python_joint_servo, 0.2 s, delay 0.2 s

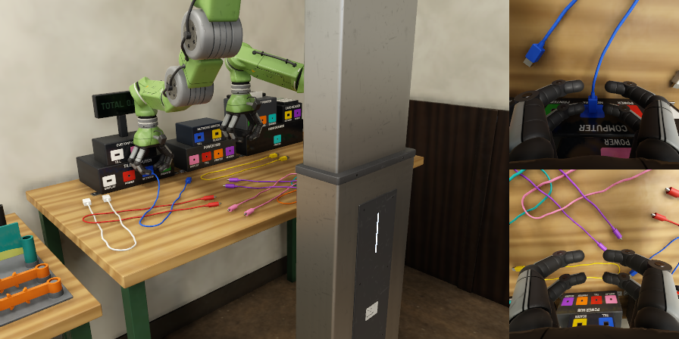R joints -20 -32 57 80 49 -133 -18, 380 -87 137, 0 0 -100, 5 100 0, 23, tips 18 -20 131, 18 20 130, -18 20 130, -18 -20 130. L joints -7 17 18 53 33 -105 -50, 558 139 45, 1 0 -100, 1 100 0, 27, tips 18 21 131, 18 -21 131, -18 -21 130, -18 21 131. Torso joints 839. Base. Camera -659 762 477, 72 -62 -31, -66 -75 -2
right.servo_j([-0.357, -0.562, 0.993, 1.402, 0.849, -2.316, -0.310])
right.gripper.move(0.023)
right.move_thumb(0.018, -0.020, 0.131)
right.move_index(0.018, 0.020, 0.130)
right.move_middle(-0.018, 0.020, 0.130)
right.move_ring(-0.018, -0.020, 0.130)
left.servo_j([-0.123, 0.291, 0.316, 0.920, 0.578, -1.836, -0.874])
left.gripper.move(0.027)
left.move_thumb(0.018, 0.021, 0.131)
left.move_index(0.018, -0.021, 0.131)
left.move_middle(-0.018, -0.021, 0.130)
left.move_ring(-0.018, 0.021, 0.131)
torso.move(0.839)
base.move(0.000, 0.000, 0.000)

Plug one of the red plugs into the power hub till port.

right.servo_j([-0.543, -0.525, 1.011, 1.246, 0.746, -2.149, 0.344])
right.move_ring(-0.018, -0.019, 0.131)
left.servo_j([-0.066, -0.009, 0.512, 1.245, 0.755, -2.165, -0.754])
left.gripper.move(0.030)
left.move_thumb(0.018, 0.023, 0.131)
left.move_index(0.018, -0.023, 0.131)
left.move_middle(-0.018, -0.023, 0.130)
left.move_ring(-0.018, 0.024, 0.131)
